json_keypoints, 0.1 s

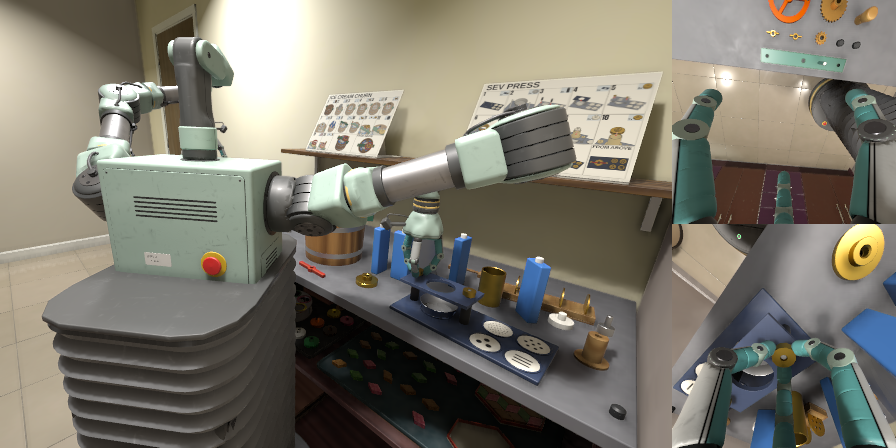R 183 -459 896, 0 0 -100, 92 -40 0, 22, tips 0 -19 146, 17 9 147, -16 10 146. L 559 291 1095, 0 0 -100, 0 -100 0, 142, tips 0 82 147, 71 -41 147, -71 -41 147. Base. Camera -539 -323 1213, 95 10 -28, 11 -99 4
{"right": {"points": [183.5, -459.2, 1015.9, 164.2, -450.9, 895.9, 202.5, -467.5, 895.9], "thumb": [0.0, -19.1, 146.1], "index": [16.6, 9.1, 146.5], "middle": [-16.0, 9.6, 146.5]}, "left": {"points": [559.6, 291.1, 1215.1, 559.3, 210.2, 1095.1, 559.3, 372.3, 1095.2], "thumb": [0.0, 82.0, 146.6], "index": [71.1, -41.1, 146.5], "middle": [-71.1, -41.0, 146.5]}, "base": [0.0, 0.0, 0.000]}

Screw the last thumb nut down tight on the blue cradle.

{"right": {"points": [183.8, -459.2, 1016.4, 174.6, -449.1, 896.5, 192.5, -468.9, 896.4], "thumb": [0.0, -8.4, 141.0], "index": [2.6, 1.2, 139.6], "middle": [-3.1, 1.3, 139.5]}, "left": {"points": [559.5, 291.2, 1215.2, 559.3, 210.2, 1095.1, 559.3, 372.3, 1095.3]}, "base": [0.1, 0.0, 0.000]}
